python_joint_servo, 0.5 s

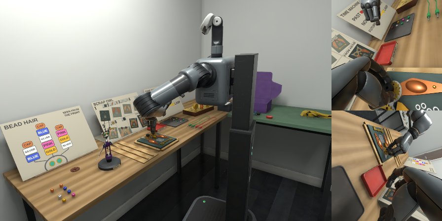R joints 65 85 -89 121 103 -22 -70, 520 -203 919, 44 1 -90, -8 100 -3, 29, tips 17 15 108, 27 77 109, 6 44 74, -13 40 67. L joints 40 63 -76 123 36 -37 27, 451 72 856, 1 1 -100, -55 83 0, 18, tips 17 -30 123, 25 -64 124, 6 -64 124, -13 -41 58. Torso joints 712. Base. Camera -272 1169 1378, 47 -84 -28, -88 -48 -4
right.servo_j([1.126, 1.485, -1.545, 2.114, 1.803, -0.380, -1.219])
right.gripper.move(0.029)
right.move_thumb(0.017, 0.015, 0.108)
right.move_index(0.027, 0.077, 0.109)
right.move_middle(0.006, 0.044, 0.074)
right.move_ring(-0.013, 0.040, 0.067)
left.servo_j([0.692, 1.107, -1.333, 2.154, 0.634, -0.648, 0.465])
left.gripper.move(0.018)
left.move_thumb(0.017, -0.030, 0.123)
left.move_index(0.025, -0.064, 0.124)
left.move_middle(0.006, -0.064, 0.124)
left.move_ring(-0.013, -0.041, 0.058)
torso.move(0.712)
base.move(0.000, 0.000, 0.000)

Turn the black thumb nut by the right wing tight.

right.servo_j([1.128, 1.482, -1.545, 2.112, 1.802, -0.381, -1.217])
right.gripper.move(0.028)
right.move_index(0.026, 0.077, 0.109)
right.move_middle(0.006, 0.043, 0.074)
right.move_ring(-0.013, 0.041, 0.066)
left.servo_j([1.070, 1.072, -1.502, 1.976, 1.702, -0.633, -0.767])
left.gripper.move(0.003)
left.move_thumb(0.018, -0.041, 0.120)
left.move_index(0.024, -0.058, 0.123)
left.move_middle(0.006, -0.059, 0.122)
